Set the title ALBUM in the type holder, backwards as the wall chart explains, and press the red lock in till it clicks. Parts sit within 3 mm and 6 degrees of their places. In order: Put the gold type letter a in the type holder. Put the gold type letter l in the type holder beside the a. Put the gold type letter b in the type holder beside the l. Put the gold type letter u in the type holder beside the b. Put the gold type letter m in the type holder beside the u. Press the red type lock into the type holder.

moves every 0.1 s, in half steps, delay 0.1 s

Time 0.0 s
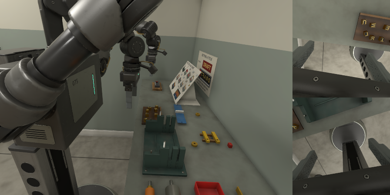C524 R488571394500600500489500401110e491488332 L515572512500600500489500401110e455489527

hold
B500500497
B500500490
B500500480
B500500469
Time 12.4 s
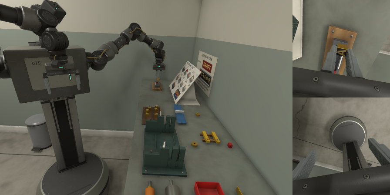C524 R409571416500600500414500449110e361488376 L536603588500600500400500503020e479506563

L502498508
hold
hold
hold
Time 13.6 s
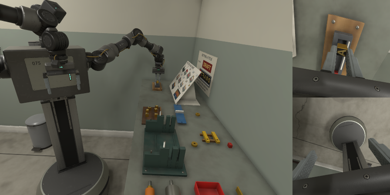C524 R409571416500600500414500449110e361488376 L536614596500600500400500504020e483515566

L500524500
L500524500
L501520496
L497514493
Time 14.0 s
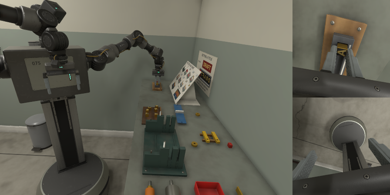C524 R409571416500600500414500449110e361488376 L536619595500600500400500504020e484518567

L498506496
hold
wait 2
L499500497500500500513
hold
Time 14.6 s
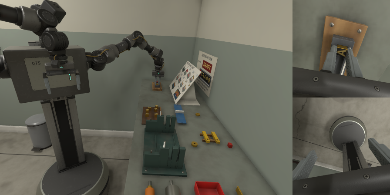C524 R409571416500600500414500449110e361488376 L536620595500600500400500504020e484519567

hold
hold
L499500502
hold
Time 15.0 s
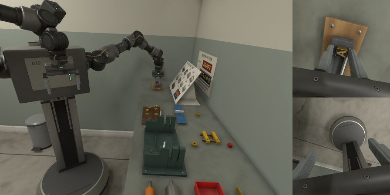C524 R409571416500600500414500449110e361488376 L536620594500600500400500504033e484519567

hold
hold
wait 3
L497498501
hold
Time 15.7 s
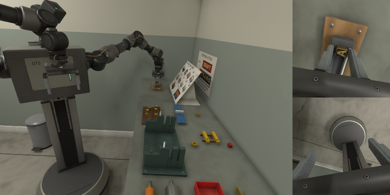C524 R409571416500600500414500449110e361488376 L536620595500600500400500504033e484519567

hold
hold
L500478500
L499456494
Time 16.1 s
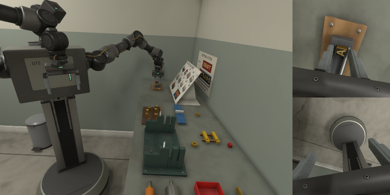C524 R409571416500600500414500449110e361488376 L535620595500600500400500504033e484519567

L494440474500498500500
L488442443500494500500
L482460416500492500500
L479484396500490500500
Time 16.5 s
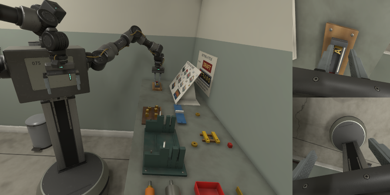C524 R409571416500600500414500449110e361488377 L534609587500600501400500502033e480510566

L478498386499488502500
L478500386499488502500
L477500388497488501500
L477500385498488499500
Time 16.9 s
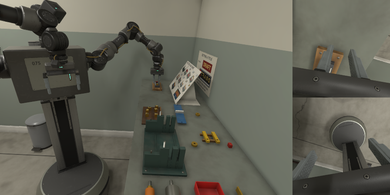C524 R409571416500600500414500449110e361488377 L529608565500600501400500494033e476504565

L478500386500488500500
L478500386499490502500
L477502388499490502500
L477502388499488502500
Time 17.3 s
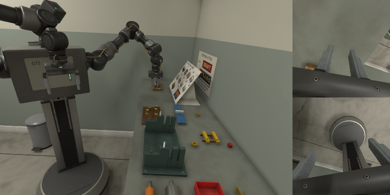C524 R409571416500600500414500449110e361488377 L525608541500600501401500486033e477504564

L477500388500488500500
L477500388498488499500
L477500385497488501500
L477502385499488502500
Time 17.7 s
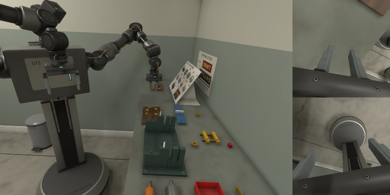C524 R409571416500600500414500449110e361488377 L520608518500600501403501477033e484506559

L477506388500488500500
L477512388500488500500
L479524392499490502500e573554438
L481534403499490502500
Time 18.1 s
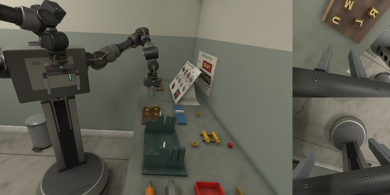C524 R409571416500600500414500449110e361488377 L515610495500600501405501469033e497513549

L487542433e551550450
L493542464498496499500e529526464
L497526486e511504483
hold
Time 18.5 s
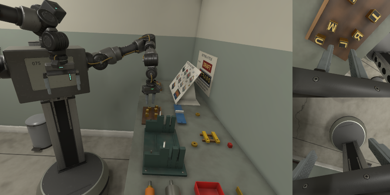C524 R409571416500600500414500449110e361488377 L513618484500600501406500465033e508522538

L498498499
hold
hold
hold
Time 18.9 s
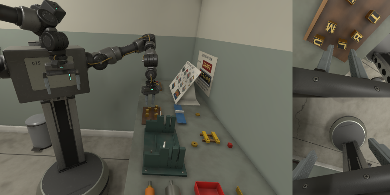C524 R409571416500600500414500449110e361488377 L513618483500600500406500465033e509522538

L498508499500498500500
L497518498500496500500
L497524498500496500500
L500526500
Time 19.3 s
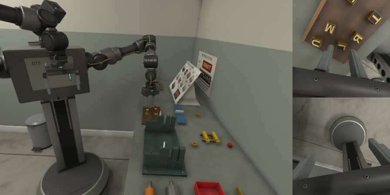C524 R409571416500600500414500449110e361488376 L512621483500600500407500463033e509524537

L500524500
L500522500
hold
L500504500
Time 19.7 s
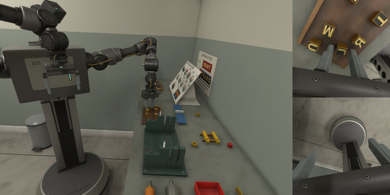C524 R409571416500600500414500449110e361488376 L513626483500600500407500463033e511528537

hold
hold
L498500499500500500467
hold
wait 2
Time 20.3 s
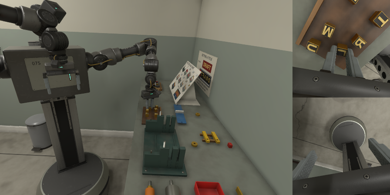C524 R409571416500600500414500449110e361488376 L512626483500600500407500463020e511529537

hold
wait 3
L500466500
L499436504
L504422522500502500500
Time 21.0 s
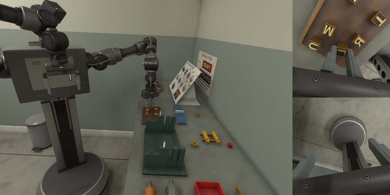C524 R410571416500600500414500449110e361488376 L513622483500600500407500463020e511527537

L506432548500504500500
L515450578500508500500
L520468603500510500500
L522484617502512501500
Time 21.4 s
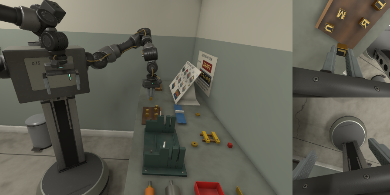C524 R409571416500600500414500449110e361488376 L515610494500600500406500467020e501513545

L522492617502512501500
L522496617500512500500
L522498617501512498500
L523500619501512498500
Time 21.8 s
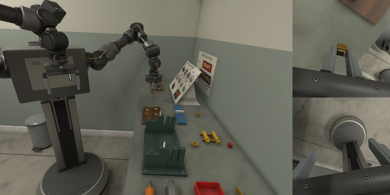C524 R409571416500600500414500449110e361488376 L520608518500600499403499475020e487506557

L522500617501512498500
L522498617500512500500
L522498617502512501500
L523498615503512499500
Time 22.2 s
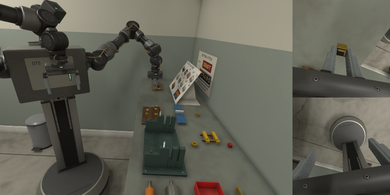C524 R409571416500600500414500449110e361488376 L524608543500600499401499483020e477503563

L523498615501512498500
L521498616501512498500
L522500617501512498500
L522500617503514499500
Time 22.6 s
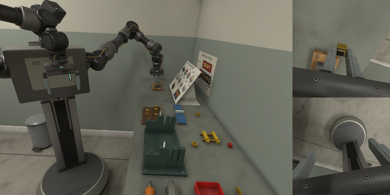C524 R409571416500600500414500449110e361488376 L529608567500600500400500492020e475504565

L523502615502512501500
L522506614500512500500
L520512606501512498500
L517518582501508498500
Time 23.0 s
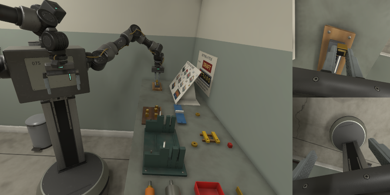C524 R409571416500600500414500449110e361488376 L534609590500600499400500501020e479509565

L512522554503506499500
L506516523
L500506507
hold
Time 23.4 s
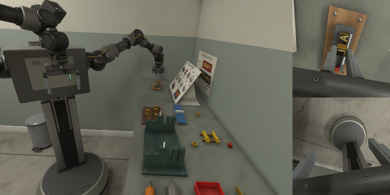C524 R409571416500600500414500449110e361488376 L536613600500600500400500505020e484516566

hold
hold
L501510498
L499518497
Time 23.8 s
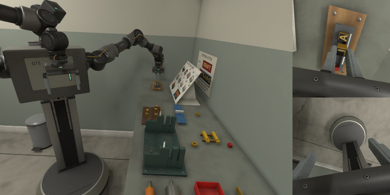C524 R409571416500600500414500449110e361488376 L536613600500600501400500505020e484516566

L498524499
L498522499
L500520500
L500518500
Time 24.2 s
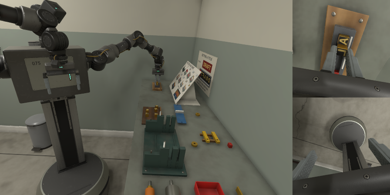C524 R409571416500600500414500449110e361488376 L536617600500600501400500505020e484519567

L499514497
L499510494
hold
hold
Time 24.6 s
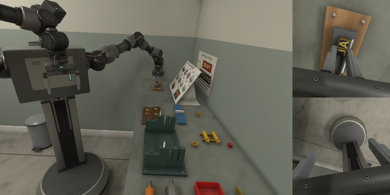C524 R409571416500600500414500449110e361488376 L536620599500600501400500505020e485521567

L499500497498500499513
hold
hold
L498500499
hold
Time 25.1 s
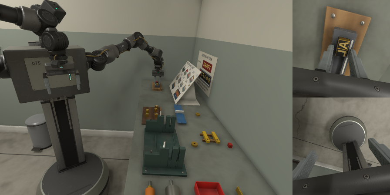C524 R409571416500600500414500449110e361488376 L536620599500600500400500505033e484521567

hold
L500478500
L499456497
L498440474
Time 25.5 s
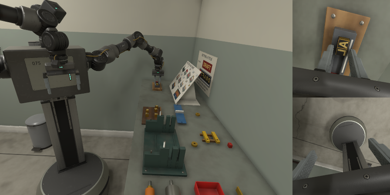C524 R409571416500600500414500449110e361488376 L536618599500600500400500505033e484520567

L495440446
L494458416
L492482398499502502500
L493498389
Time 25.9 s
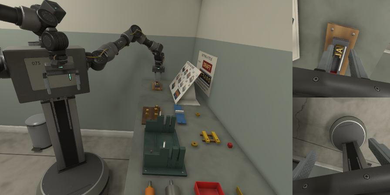C524 R409571416500600500414500449110e361488377 L535608587501600500400501505033e480509565

L494502387499502502500
L494500387500502500500
L493500386
L493500386500502500500
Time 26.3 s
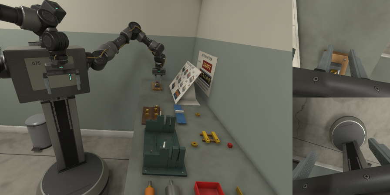C524 R409571416500600500414500449110e361488377 L534608564500600501400500506033e479504563

L493500386
L493500386499502502500
L494500387497502501500
L494500387
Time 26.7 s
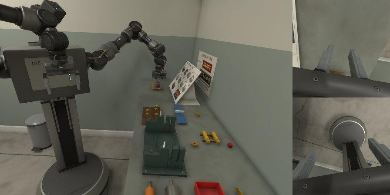C524 R409571416500600500414500449110e361488377 L532608541500600501400500508033e482503559

L493500386499502502500
L491500388500502500500
L493502386500502500500
L493500386e549520456
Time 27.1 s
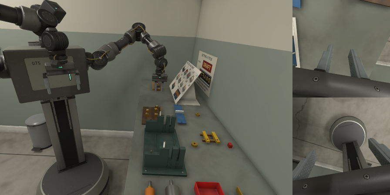C524 R409571416500600500414500449110e361488377 L531608517500600501400500509033e490506554

L494500387497502501500e551522450
L493500386497504501500
L493500389
L493500389500502500500
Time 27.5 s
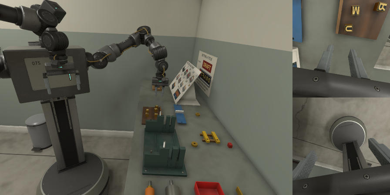C524 R409571416500600500414500449110e361488377 L529608494500600500401500511033e500510544

L496500388e544504414
L495498386
L494500385498502499500
L491504385
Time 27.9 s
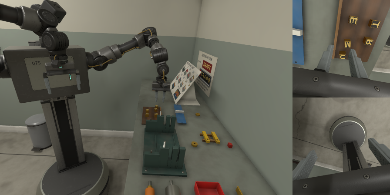C524 R409571416500600500414500449110e361488377 L528608472500600501401500511033e509512526

L493510386497504501500
L494520392
L496532403
L497540433
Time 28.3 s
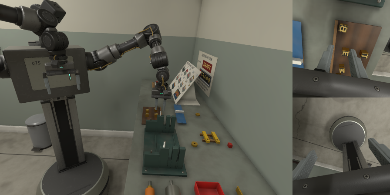C524 R409571416500600500414500449110e361488377 L526612449500600501401499513033e512509502

L498540464498502499500
L501524488
hold
hold
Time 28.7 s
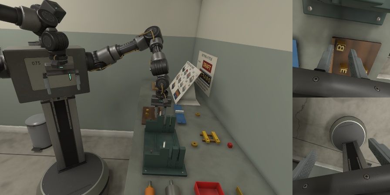C524 R409571416500600500414500449110e361488376 L526619442500600501401500513033e514512491

hold
hold
hold
hold
hold
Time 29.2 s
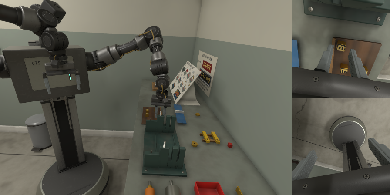C524 R409571416500600500414500449110e361488376 L526619442500600500401500513033e514512491

hold
L500514500
L500528500
L500536500
L500532500
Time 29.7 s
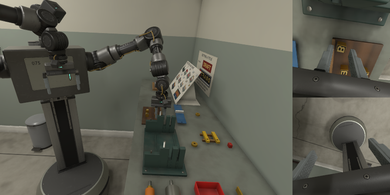C524 R409571416500600500414500449110e361488376 L526621442500600500401500514033e514513490

L499520502
hold
hold
L500500500
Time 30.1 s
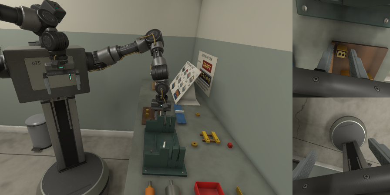C524 R409571416500600500414500449110e361488376 L526626442500600500401500513033e515516489

hold
L500500500500500500467
hold
hold
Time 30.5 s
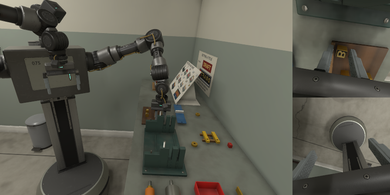C524 R409571416500600500414500449110e361488376 L526626442500600500401500513033e515516489

hold
hold
hold
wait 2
L500468500
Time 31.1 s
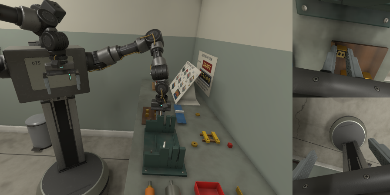C524 R409571416500600500414500449110e361488376 L526626443500600500401500513020e515516489

L501438503500502500500
L499424519500512500500
L500432543500524500500
L504450575500540500500
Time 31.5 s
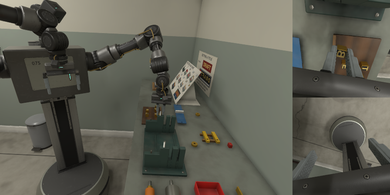C524 R409571416500600500414500449110e361488376 L526614445500600500402500519020e513510494

L508468599502552501500
L507484614502560501500
L506492615502562501500
L505498614501562498500
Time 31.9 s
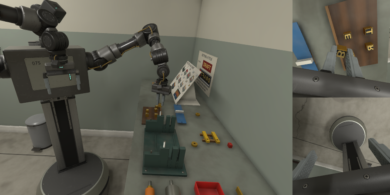C524 R409571416500600500414500449110e361488376 L528608465500600499416500554020e511507514

L505500614501562498500e469512600
L506500615503562499500e461500590
L507500618503564499500e453486580
L507498618503564499500e448474569
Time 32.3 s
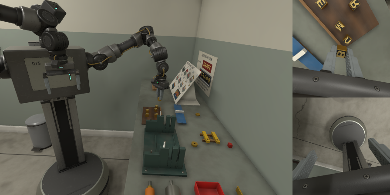C524 R409571416500600500414500449110e361488376 L529608488500600500446500584020e505510535

L505498617501562498500e446466555
L505498617500562500500
L506498615500562500500
L508498617501564498500
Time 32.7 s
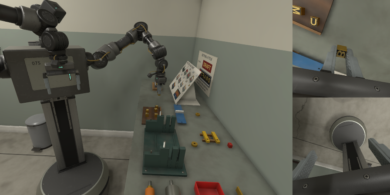C524 R409571416500600500414500449110e361488376 L530608512500600500488500599020e494504547

L508498617501564498500
L506498615502562501500
L506498615502562501500
L506498613501562498500
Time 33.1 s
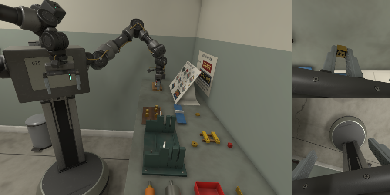C524 R409571416500600500414500449110e361488376 L532608536499600500532500595020e486500553

L506498615501564498500
L506500615500564500500
L506500615500562500500
L506500615500562500500
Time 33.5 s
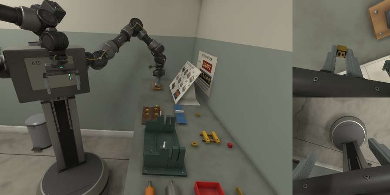C524 R409571416500600500414500449110e361488376 L533608560499600500570501572020e482499555

L506498615501564498500
L505500614501564498500
L506502613501562498500
L507506611501560498500
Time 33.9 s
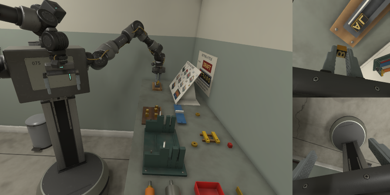C524 R409571416500600500414500449110e361488376 L535608583500600500594500534020e484502557

L506512605502556501500
L504518580502544501500
L502522550501530498500
L501516523501514498500
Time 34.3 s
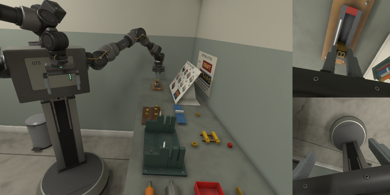C524 R409571416500600500414500449110e361488376 L536611602499600500600501499020e488512560

hold
L498498499
hold
hold
